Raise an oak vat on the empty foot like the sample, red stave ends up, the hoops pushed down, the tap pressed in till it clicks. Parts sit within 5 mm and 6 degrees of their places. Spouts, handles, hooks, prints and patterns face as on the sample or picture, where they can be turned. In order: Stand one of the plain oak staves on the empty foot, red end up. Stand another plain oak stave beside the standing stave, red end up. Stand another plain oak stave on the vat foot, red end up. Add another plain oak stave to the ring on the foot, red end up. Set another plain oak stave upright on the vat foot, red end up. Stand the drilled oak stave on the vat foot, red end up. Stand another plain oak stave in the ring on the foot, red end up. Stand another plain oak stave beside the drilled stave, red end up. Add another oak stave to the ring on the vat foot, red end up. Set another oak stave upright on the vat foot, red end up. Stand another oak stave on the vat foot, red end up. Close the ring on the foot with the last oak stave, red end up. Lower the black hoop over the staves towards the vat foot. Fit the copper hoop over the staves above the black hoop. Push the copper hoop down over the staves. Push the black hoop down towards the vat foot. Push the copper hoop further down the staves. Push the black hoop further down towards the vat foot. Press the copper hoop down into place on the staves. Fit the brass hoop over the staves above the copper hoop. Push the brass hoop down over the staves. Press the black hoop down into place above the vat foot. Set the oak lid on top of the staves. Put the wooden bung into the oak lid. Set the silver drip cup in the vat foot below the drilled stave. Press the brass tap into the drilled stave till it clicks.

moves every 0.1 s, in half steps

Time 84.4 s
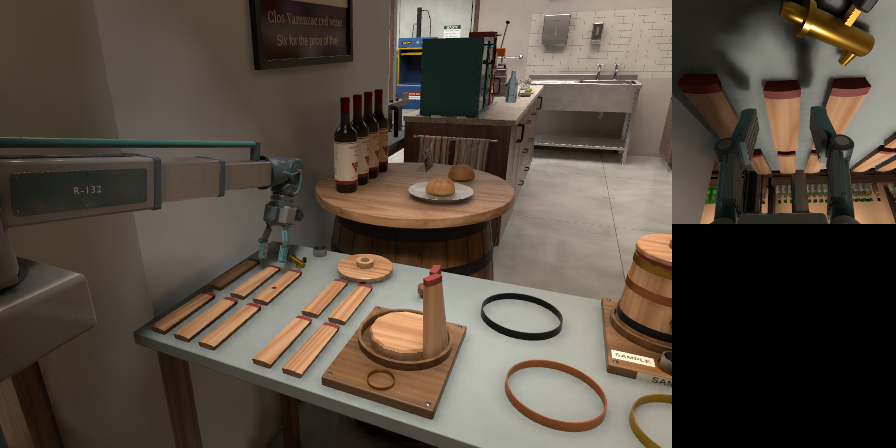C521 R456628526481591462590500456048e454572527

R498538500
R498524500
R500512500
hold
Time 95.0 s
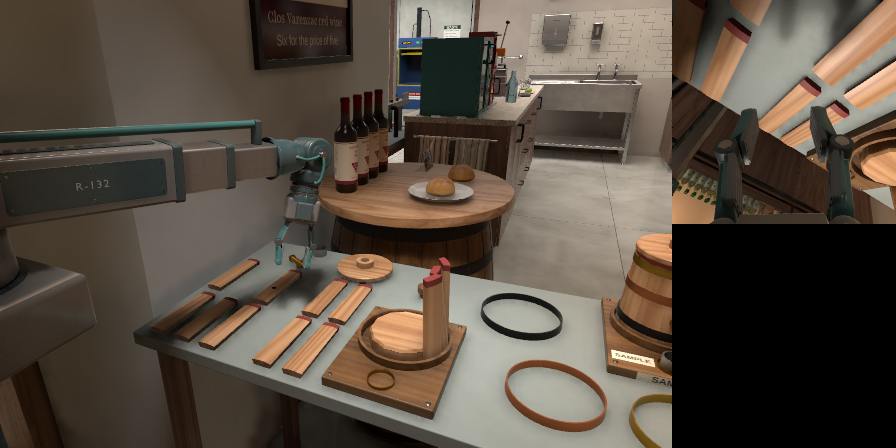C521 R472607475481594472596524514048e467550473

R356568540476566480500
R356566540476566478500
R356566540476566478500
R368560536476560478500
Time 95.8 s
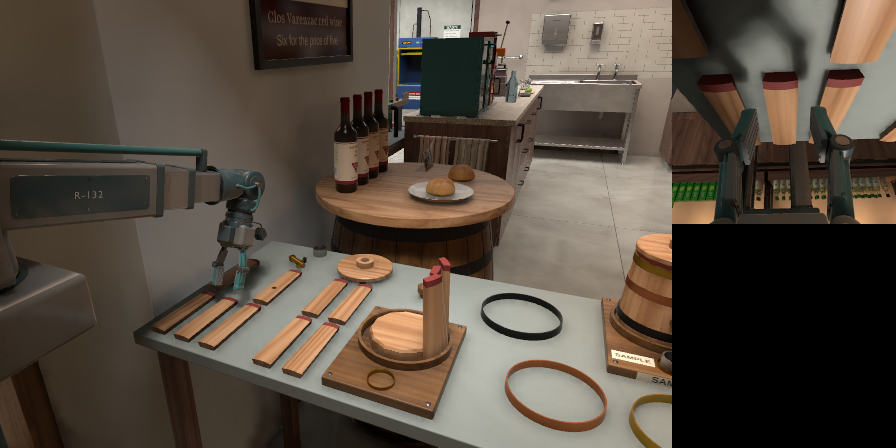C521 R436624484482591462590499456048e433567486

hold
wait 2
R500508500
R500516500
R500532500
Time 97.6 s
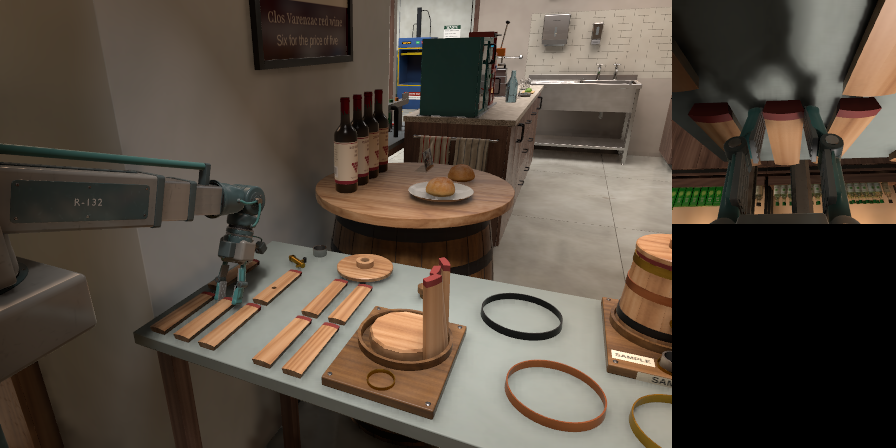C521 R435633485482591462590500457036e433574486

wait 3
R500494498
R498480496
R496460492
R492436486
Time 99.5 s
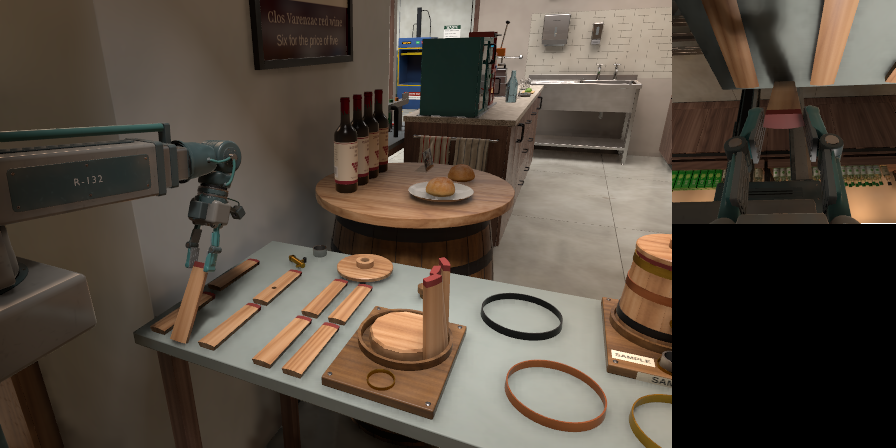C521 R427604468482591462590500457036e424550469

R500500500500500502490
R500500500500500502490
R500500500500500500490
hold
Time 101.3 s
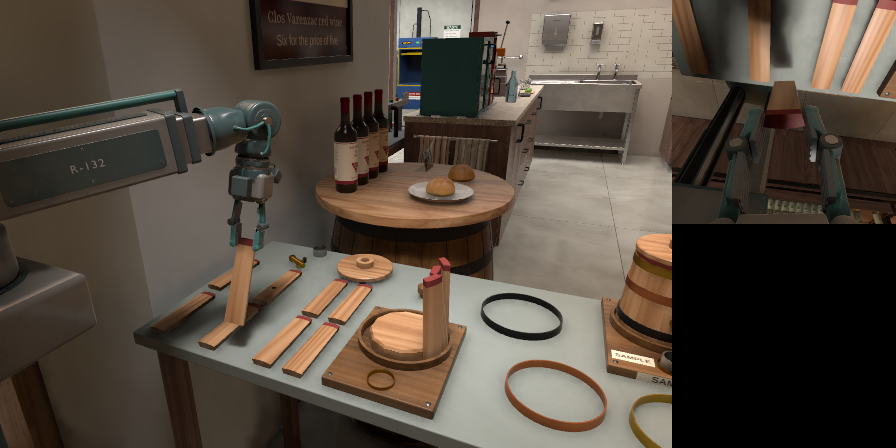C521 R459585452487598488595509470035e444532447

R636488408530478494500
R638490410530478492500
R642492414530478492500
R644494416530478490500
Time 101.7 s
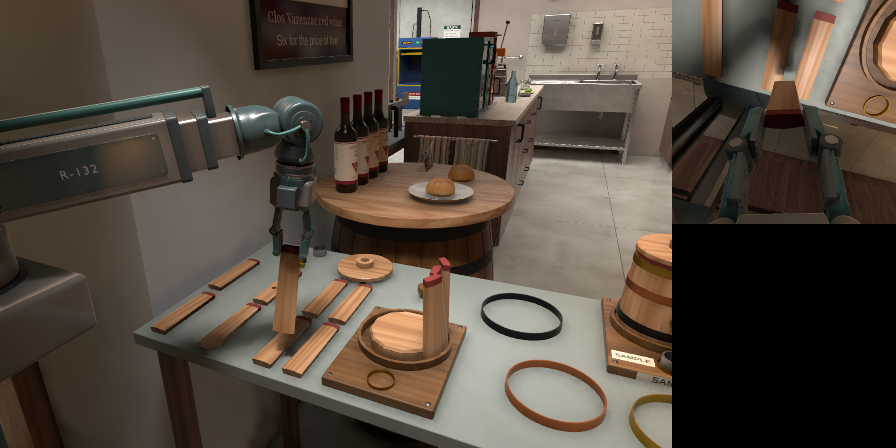C521 R482583438490599504598510484035e462529428

R644496418528480490500
R644498420528480490500
R644500420528480488500
R644502422526478488500
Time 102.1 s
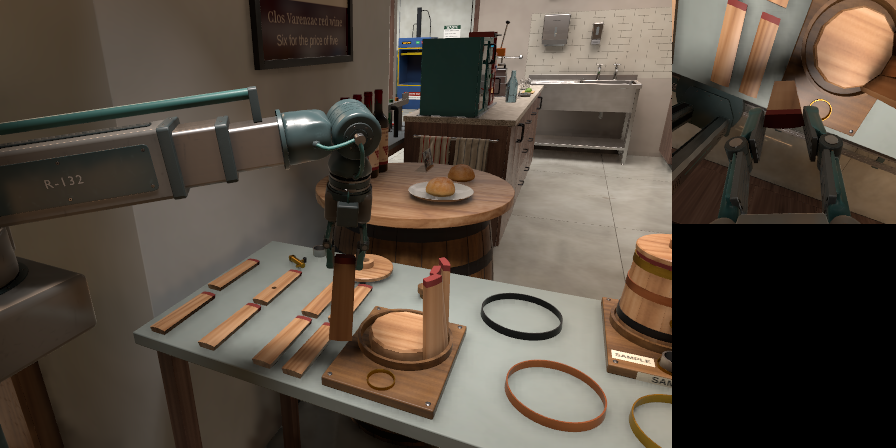C521 R506583424495598520600506498035e482529411

R638504426524480488500
R628506436520482490500
R604506452
R574506470506492496500
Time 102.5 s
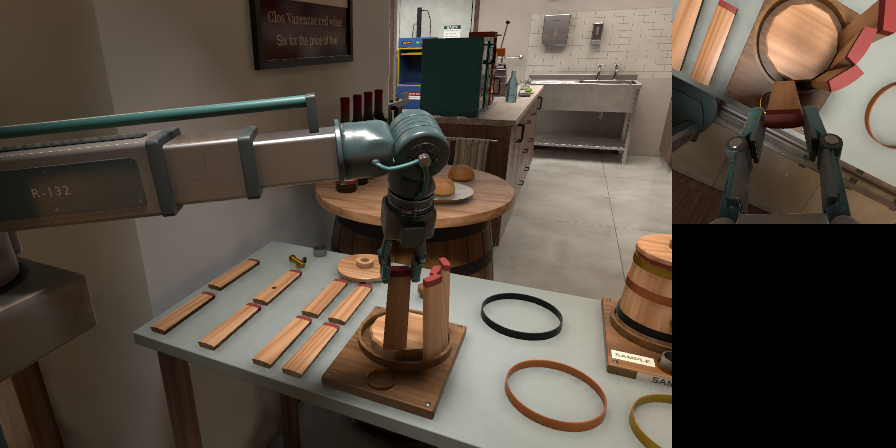C521 R527584414497595530600501507035e502531396

R542504486
hold
hold
R500500498
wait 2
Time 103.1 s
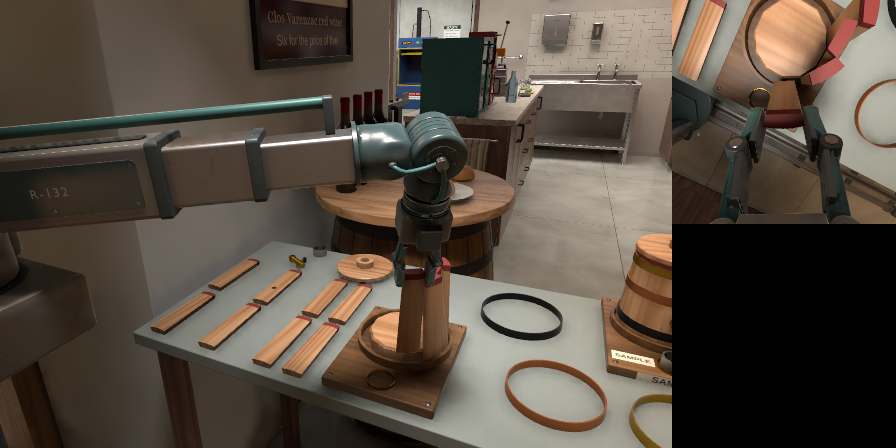C521 R530584413497595530600500509035e507532395

R504504502
R508508504
R514518506
R516524508
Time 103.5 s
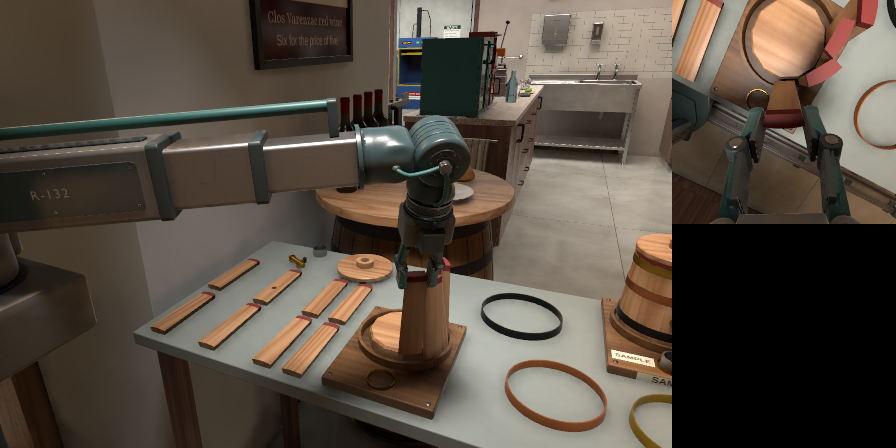C521 R532586413497595530600500509035e508533395

R514528510498500500500
R508526510496500500500
R504524514490500498500
R500522518486500498500
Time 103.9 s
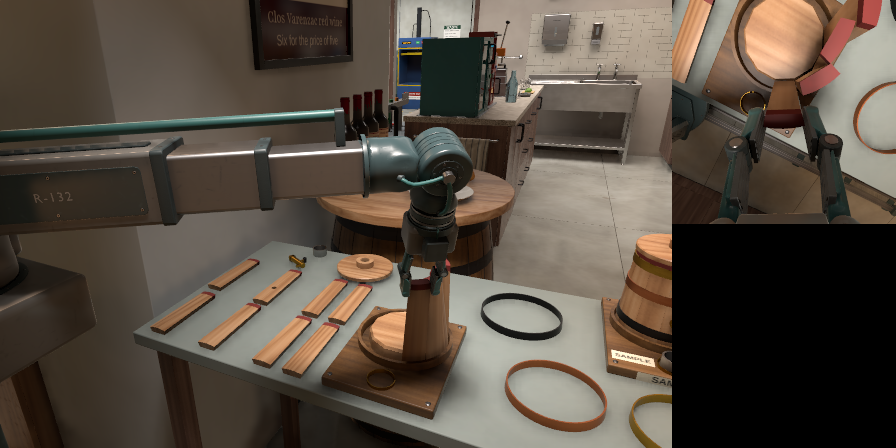C521 R533590415497596527600500509035e510536397

R498518518486500498500
R498512516488502500500
hold
R500502504496500500500
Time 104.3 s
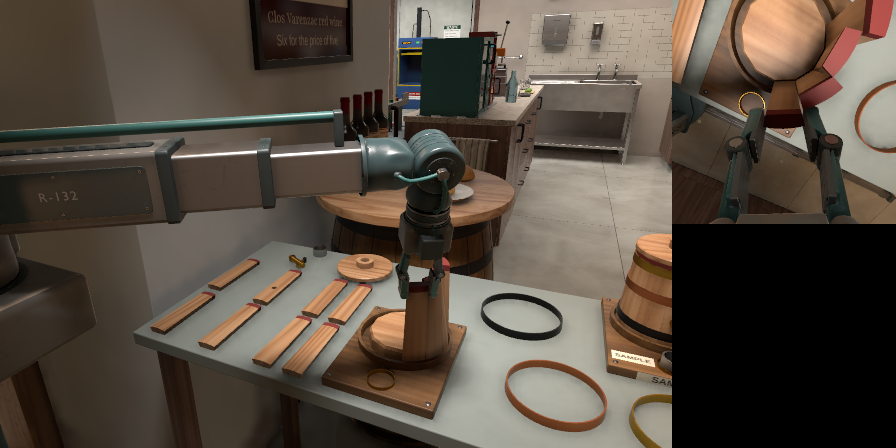C521 R533592418498598521600501508035e509537403

hold
hold
hold
R500500500500500500513
hold
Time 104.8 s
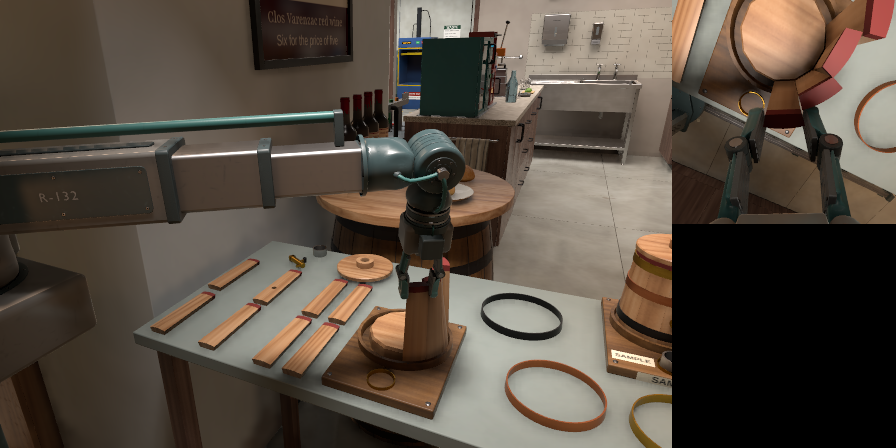C521 R533593418498598521600500509035e509537404

hold
hold
hold
hold
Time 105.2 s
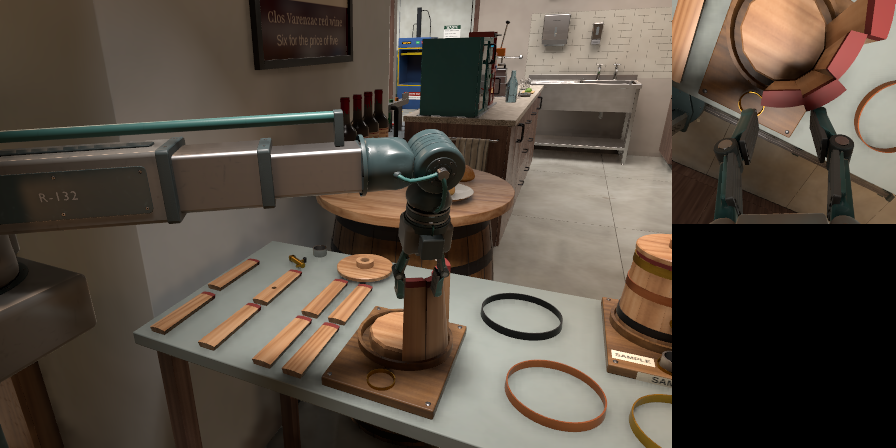C521 R533593418498598521600500509048e509537404

R500492500
R500478500
R484460502498502500500
R458444506494504502500
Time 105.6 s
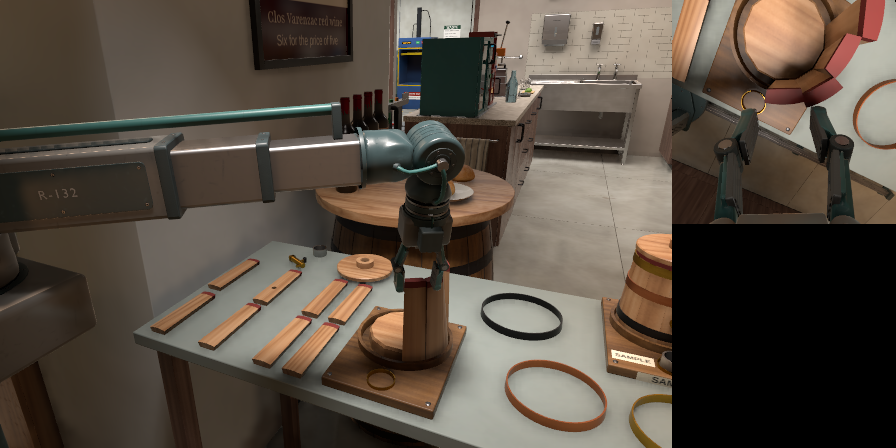C521 R532588418498598520600501508048e509535404

R422438512490508504500
R390444522486512506500
R374462534484514508500
R368486546482516508500
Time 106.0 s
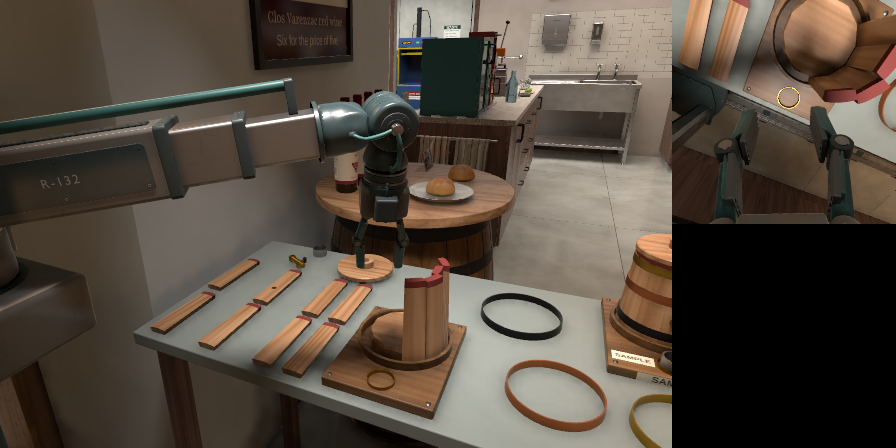C521 R514580422496599513600504501048e495527409

R372510562480516508500
R378532574480516508500
R382548584480516508500
R384558588480516506500
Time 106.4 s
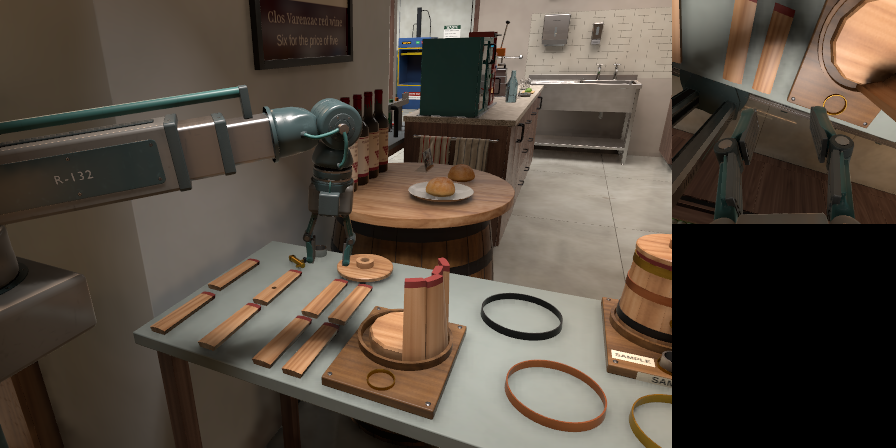C521 R494585434492600501599508491048e476530423

R386562592480516506500
R386562592482516506500
R386562592482516506500
R384560592482516504500
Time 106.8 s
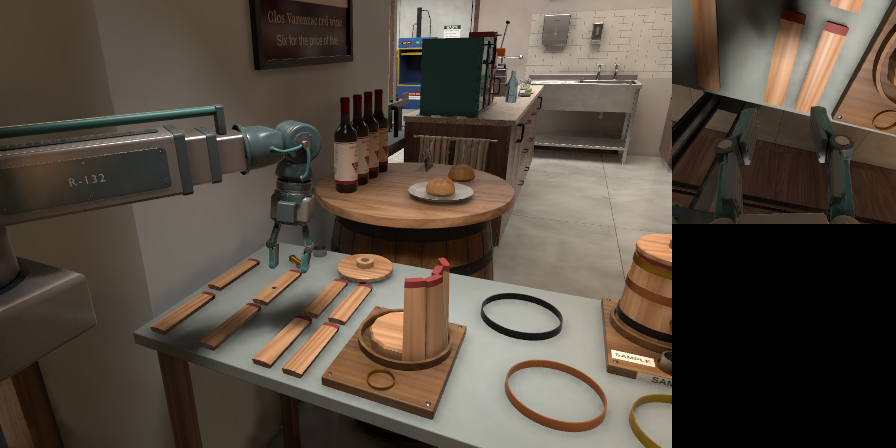C521 R474596449489599491598509481048e461538440

R384560592480516504500
R384560592480516504500
R386562592480514504500
R386562592480514504500
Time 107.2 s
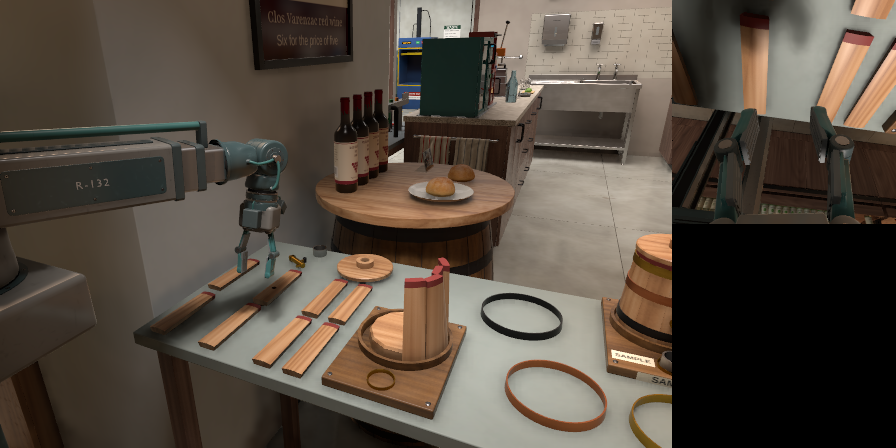C521 R455606465487597480595507471048e446548457

R386562592480516502500
R386562592480516502500
R386562592480516502500
R384562594480516502500
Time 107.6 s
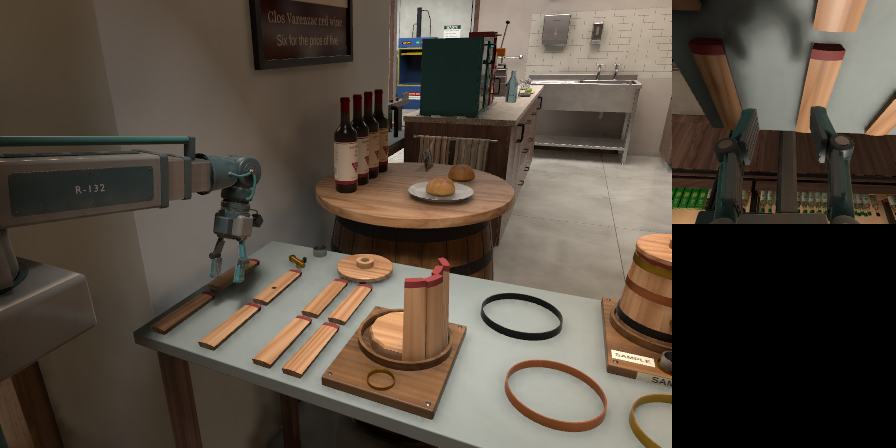C521 R436616480484594469592503462048e432558475

R394556586482514502500
R414546572486512502500
R442532548492508502500
R470516526496504502500
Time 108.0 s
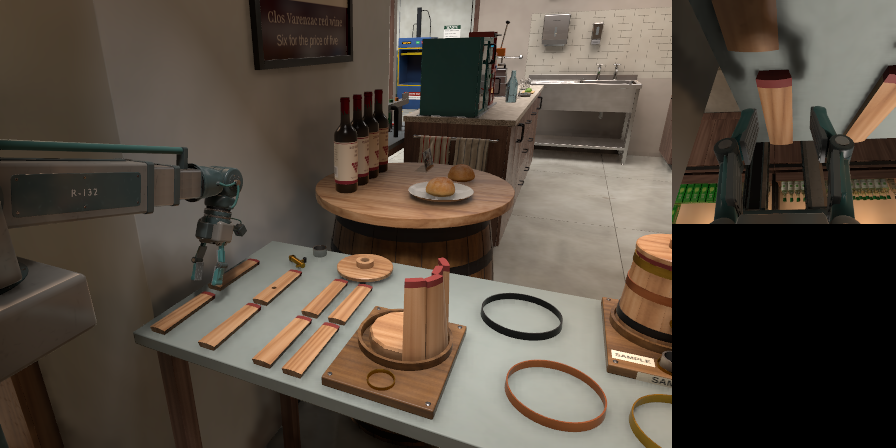C521 R422624491482591462590500456048e421566490

R488506510
hold
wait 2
R500506502
R500514502
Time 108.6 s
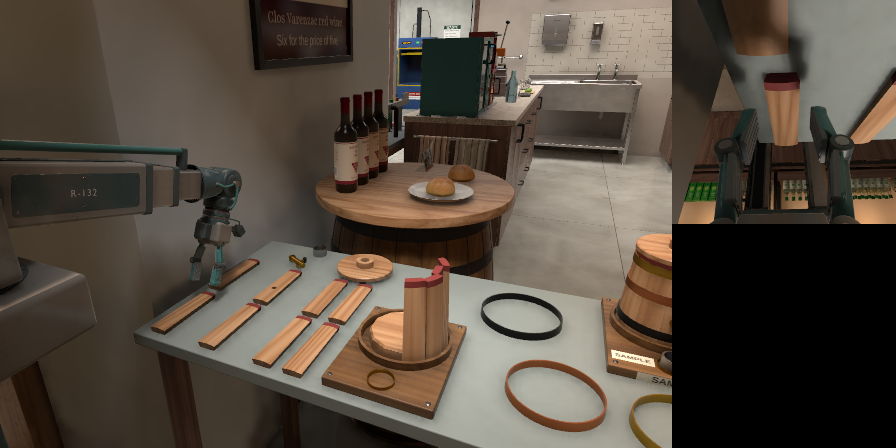C521 R421624492481591462590500456048e421567491

R498530500
R498542500
R498544500
R500538500
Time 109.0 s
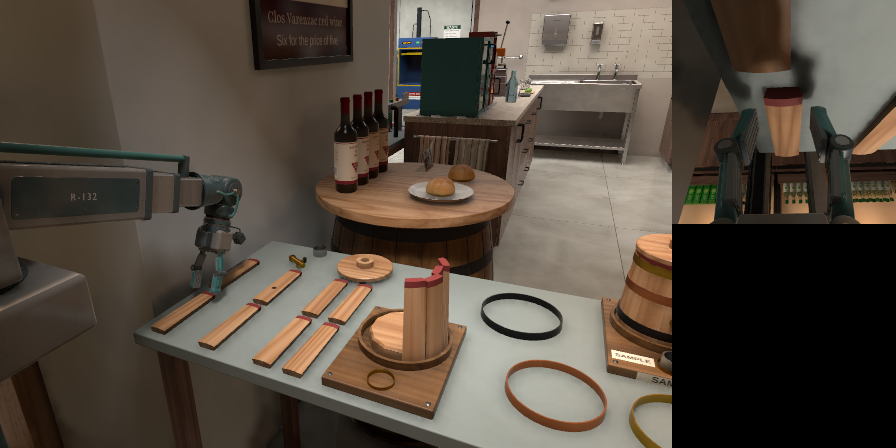C521 R421630492481591462590500456048e421572492

R500524502
hold
hold
hold
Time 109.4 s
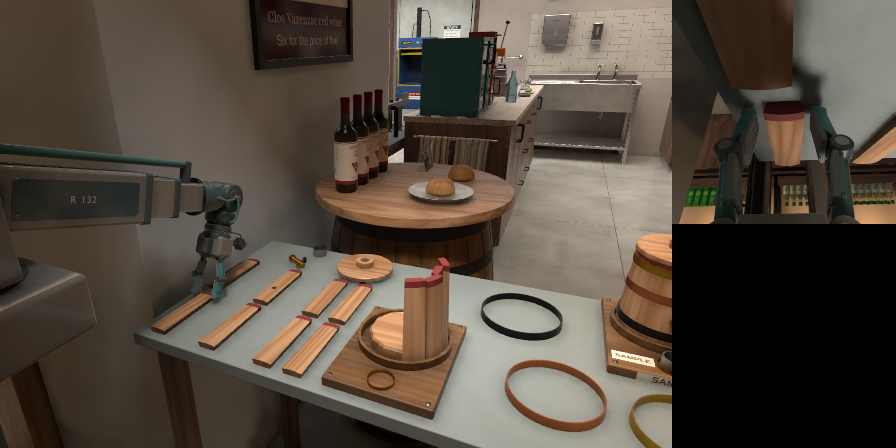C521 R421633492481591462590500456048e421574492

R500500498500500500486
hold
hold
hold
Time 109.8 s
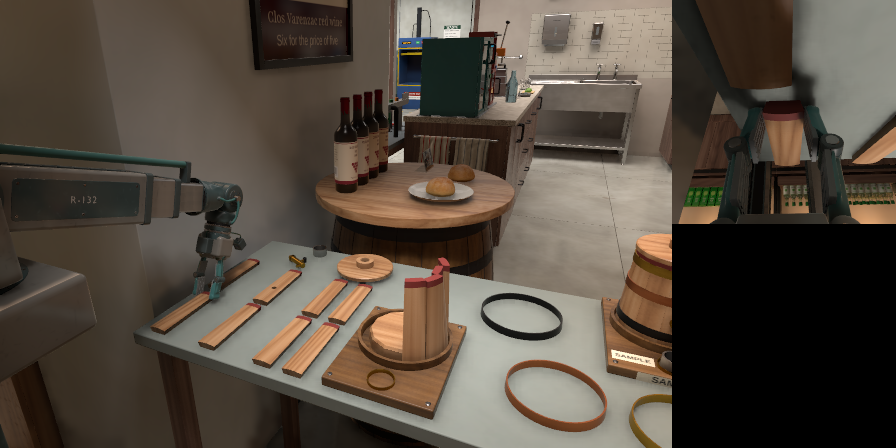C521 R421633492481591462590500456036e421574492

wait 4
R500492500
R498480498
R496458492
R492436486
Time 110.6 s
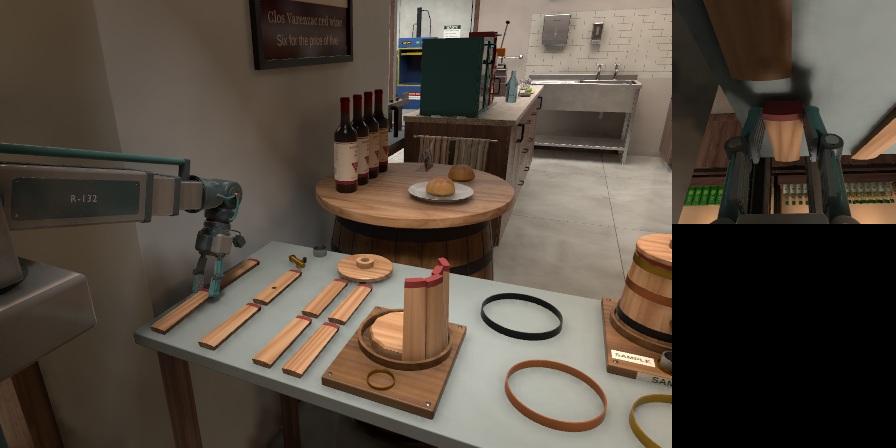C521 R420630491481591462590500456036e420572491

R488420478
R484414468
R480416460
R476422452
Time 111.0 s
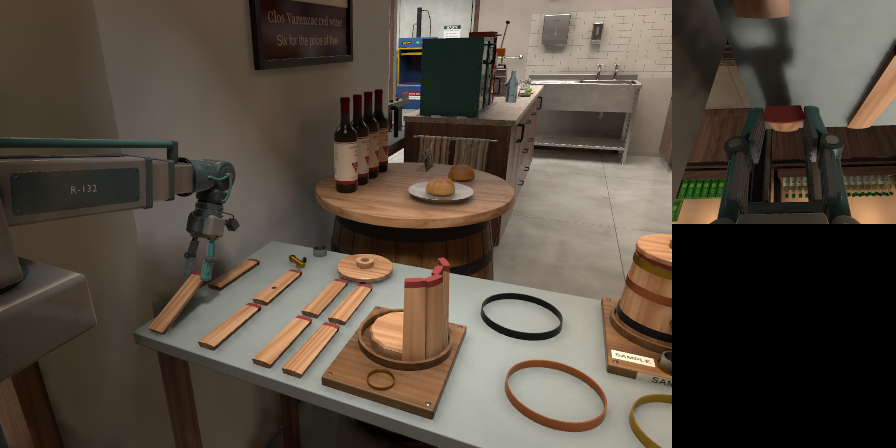C521 R418617487481591463590500456036e418560486

R476432448
R476444450
R478456456
R482468464
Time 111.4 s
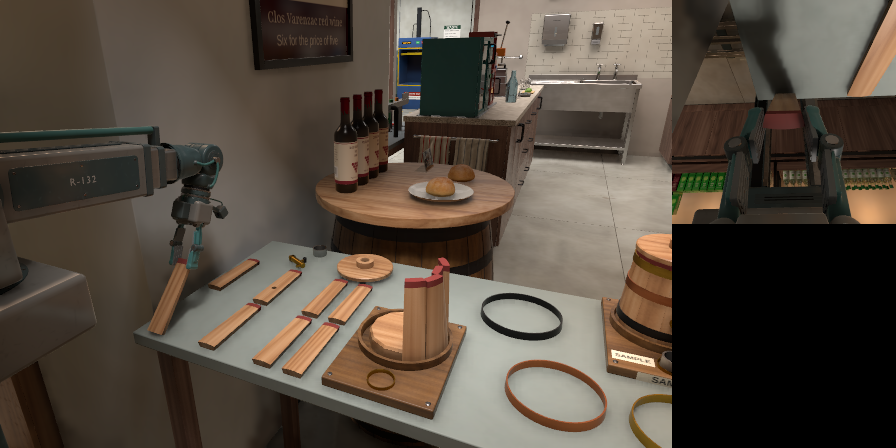C521 R414606478481591463590500456036e414552477

R488480476
hold
hold
hold
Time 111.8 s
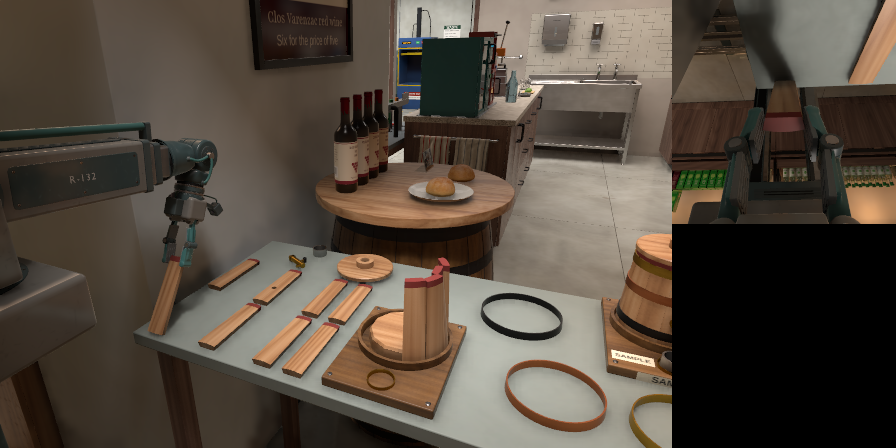C521 R413604475481591462590500456036e412550474

R500500500500500500490
R500500500500500500490
R500500500500500500490
hold
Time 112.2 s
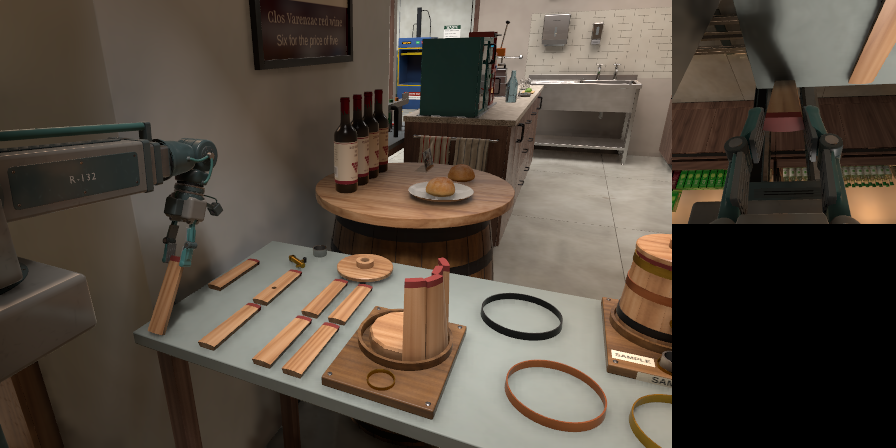C521 R413604475481591462590500456035e412550474

hold
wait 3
R506482500500502498500
R514462500500508494500
R534438496500522486500
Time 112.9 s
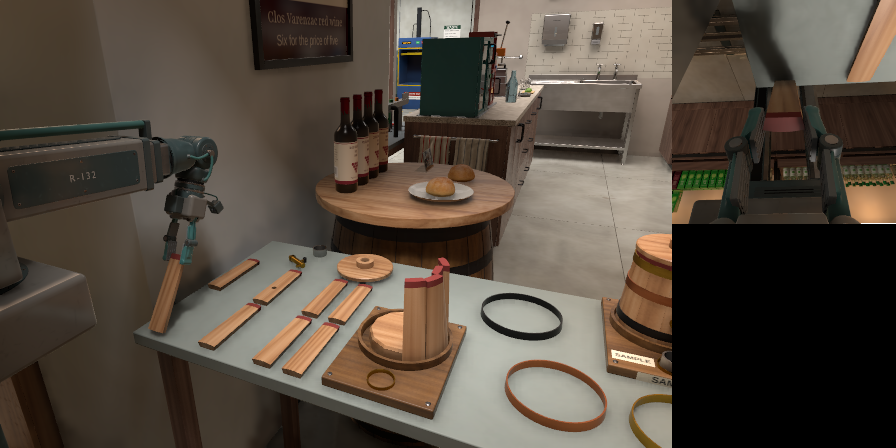C521 R413602475482591463589499455035e413548474

R556426492500538476500
R588430484496562462500
R614442478490582452500
R634460474488596446500
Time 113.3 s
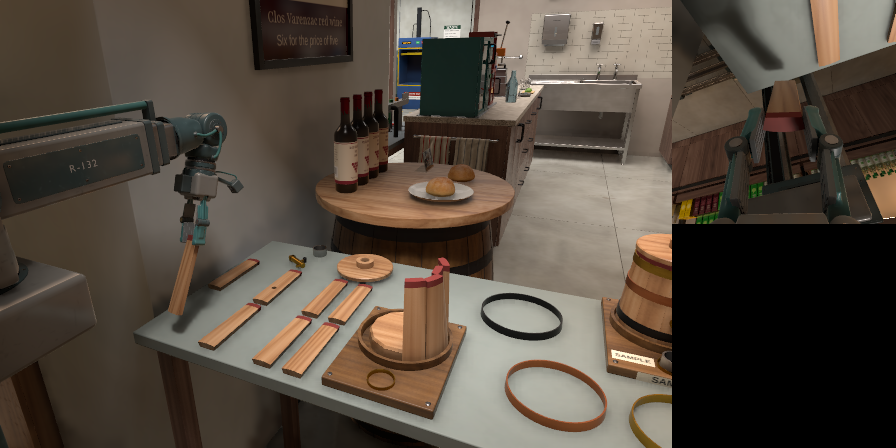C521 R426590474488593466570484430035e420538471

R644474476486604444500
R650486476488606444500
R654490480488608446500
R656492481490610450500
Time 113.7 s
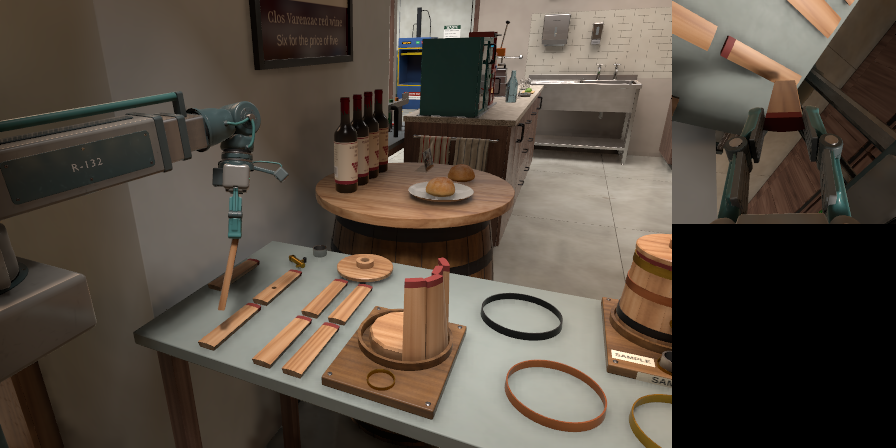C521 R450586470496593464510465407035e437535470

R656494481490612452500
R656494479490612456500
R656494479490614458500
R656494479492614460500
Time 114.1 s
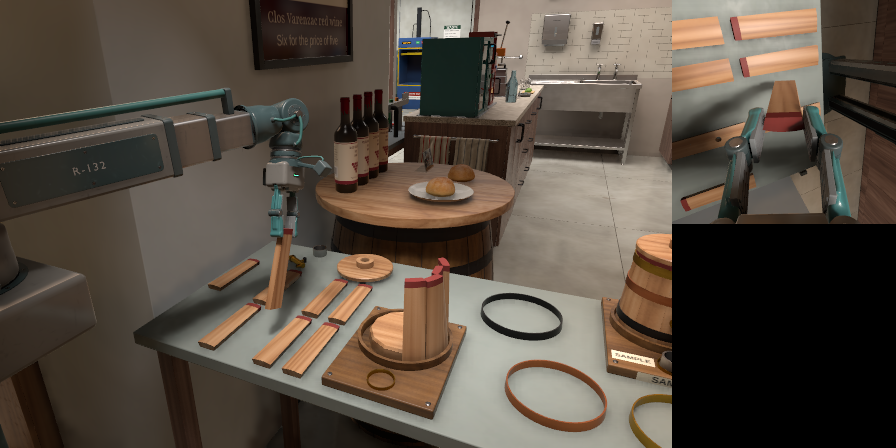C521 R476585466496592462444466424035e460534471

R656494479494614462500
R656496479494614464500
R656496477494616468500
R656496477496618470500
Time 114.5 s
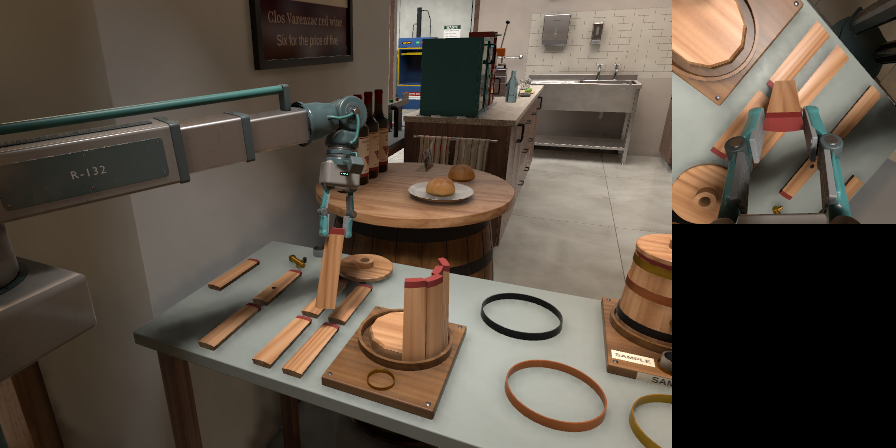C521 R502584463489593464404481478035e487533469

R656496477496618472500
R656496475498618476500
R656496475498616478500
R650498476498610482500
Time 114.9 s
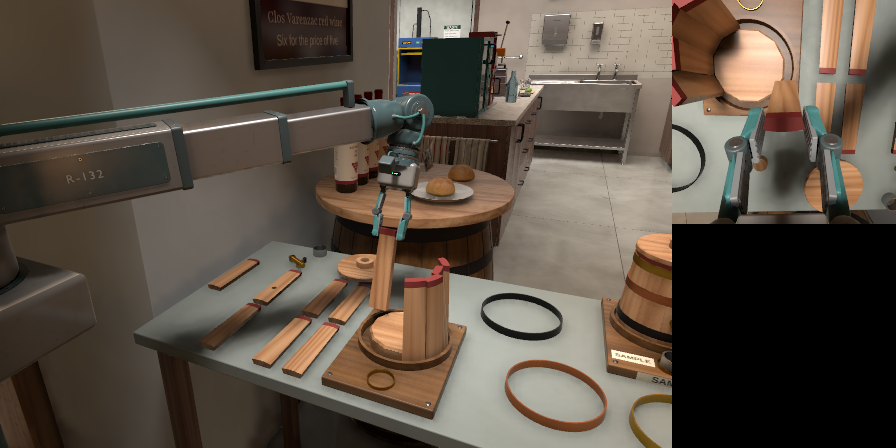C521 R528584459481594473411494545035e517532463

R636500478498596486500
R608502484498570490500
R578504492498544494500
R544504498498522496500
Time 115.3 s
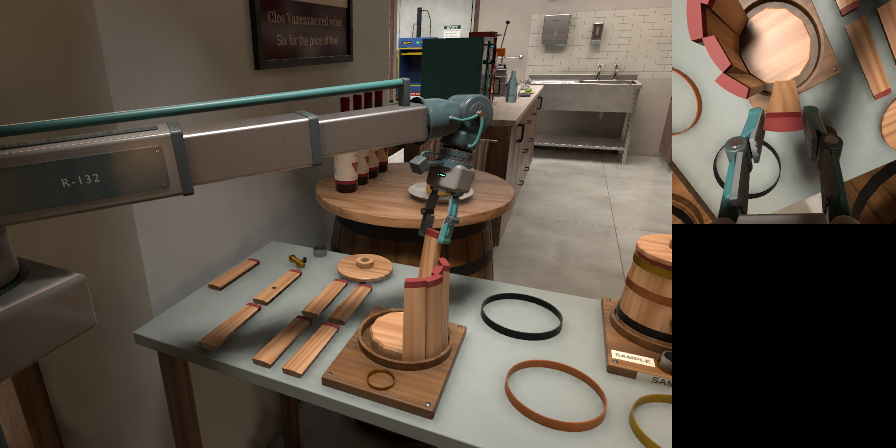C521 R548584456476595482440500580035e539531457

hold
R506500498
hold
hold
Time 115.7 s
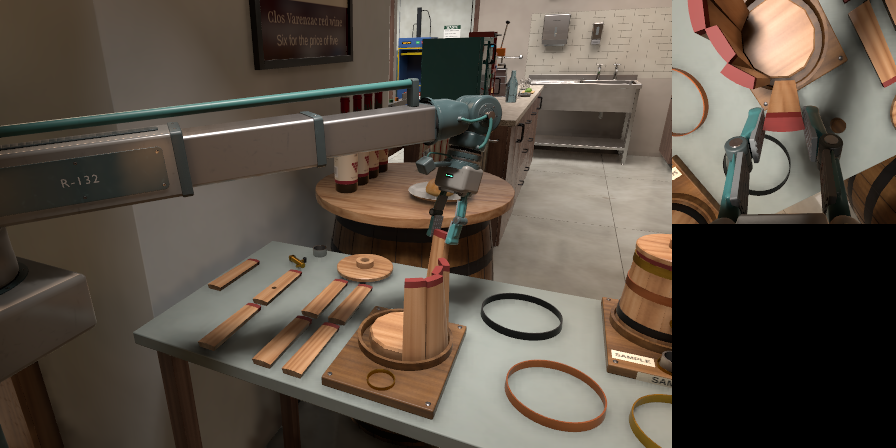C521 R551584456476596482443501582035e541531457

hold
R500504498
R502508494
R504518488
R504524484
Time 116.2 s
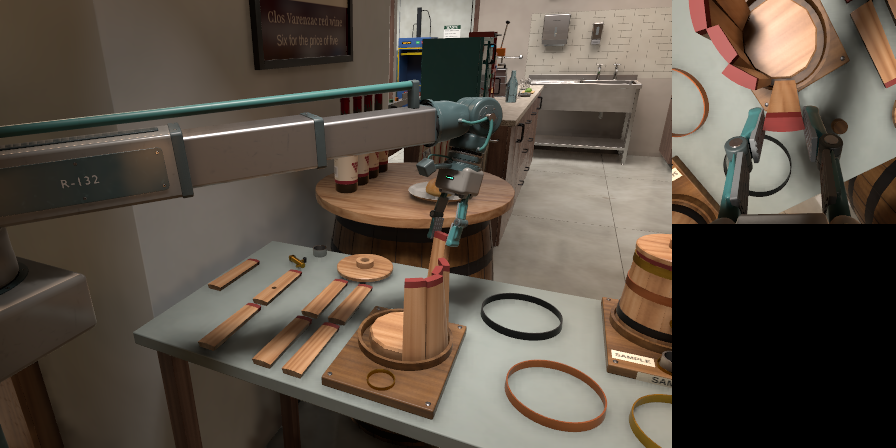C521 R551586455476596482443501582035e541532456

R502528484502500498500
R498528488504500496500
R490526490506500492500
R486522490508500490500
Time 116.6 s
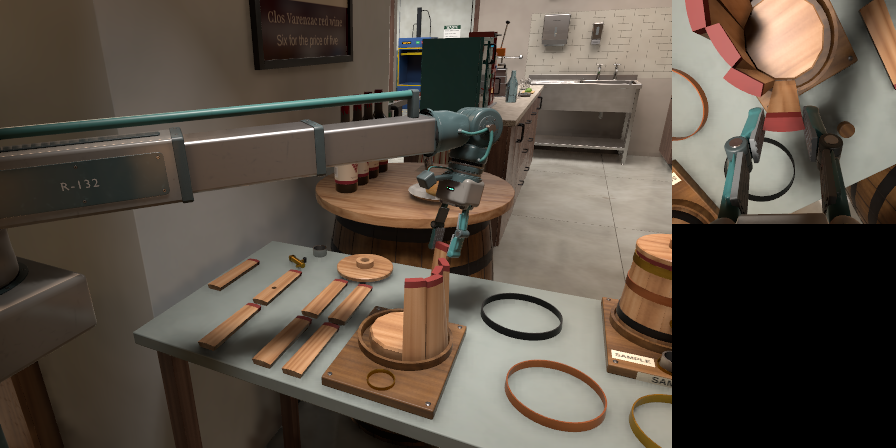C521 R551590453478596484443501582035e540536453

R484516490508500488500
R488512492506500490500
hold
hold
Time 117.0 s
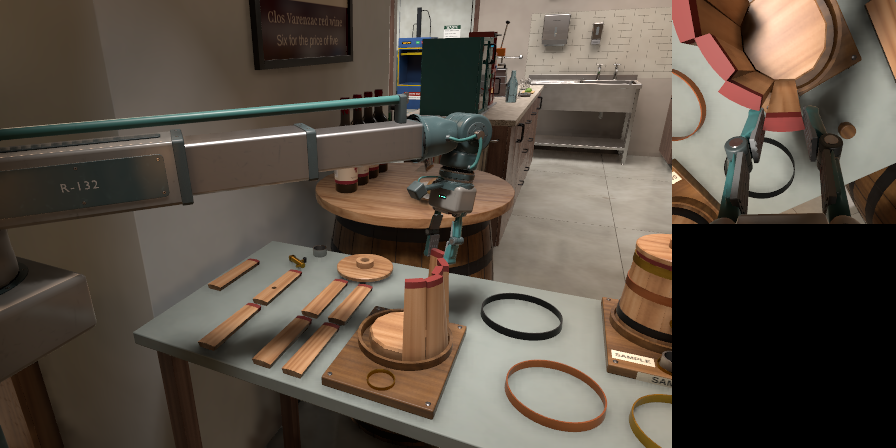C521 R549593451484598488443501582035e535537450

hold
hold
R500500498500500500513
hold
hold
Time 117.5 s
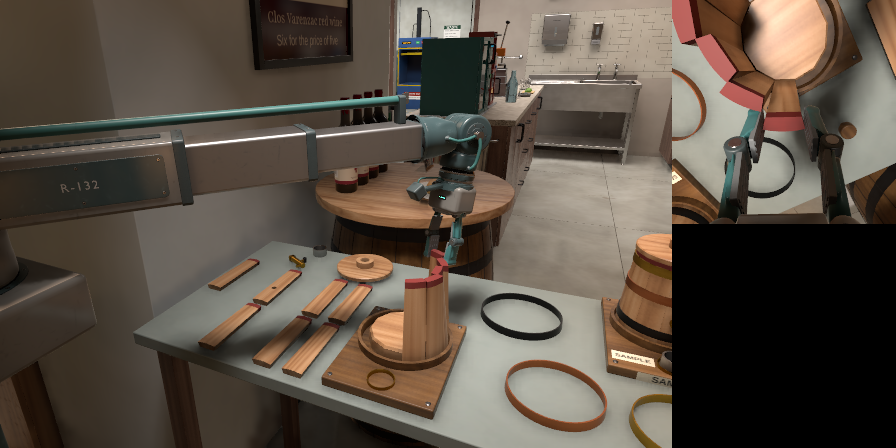C521 R549593451484598488443501582040e534538449

hold
hold
hold
R500492500
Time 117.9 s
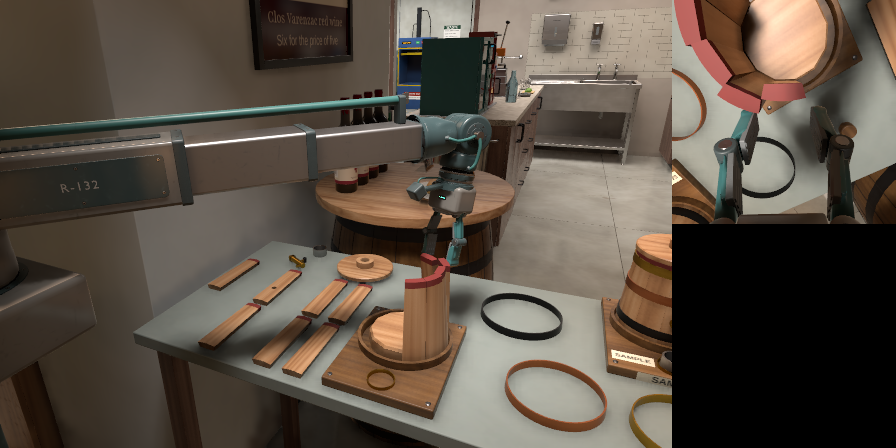C521 R549593451484598488443501582048e534538449

R500480500
R490464508502490502500
R474452522504470504500
R452450542506442508500
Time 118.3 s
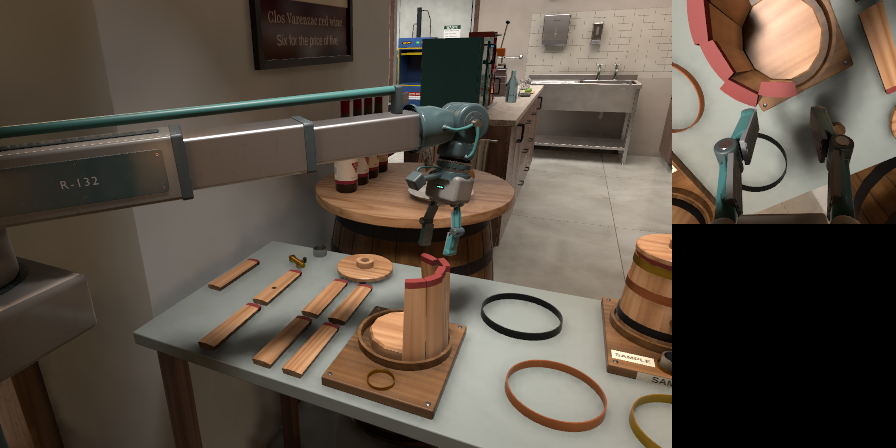C521 R547587453484598488436499576048e533533450

R432458560508416512500
R420474572508400516500
R414492576510392518500
R414510576510390520500
